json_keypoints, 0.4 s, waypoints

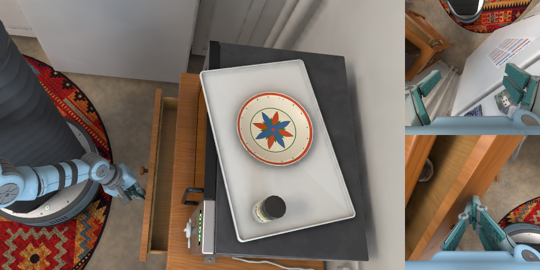R 219 -466 701, 27 -42 -86, -93 13 -36, 0. L 538 85 1245, 0 0 -100, 0 100 0, 120. Camera 129 -647 1784, 32 17 -93, 73 -67 13
{"right": {"points": [186.0, -415.2, 804.5, 228.0, -467.1, 704.3, 209.5, -464.5, 697.2]}, "left": {"points": [537.6, 85.3, 1364.8, 537.5, 155.3, 1244.8, 537.6, 15.3, 1244.8]}}

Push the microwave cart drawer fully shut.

{"right": {"points": [232.5, -458.8, 801.8, 278.2, -515.6, 706.0, 259.8, -513.5, 698.1]}, "left": {"points": [538.0, 84.4, 1364.5, 537.8, 154.5, 1244.6, 537.8, 14.5, 1244.5]}}
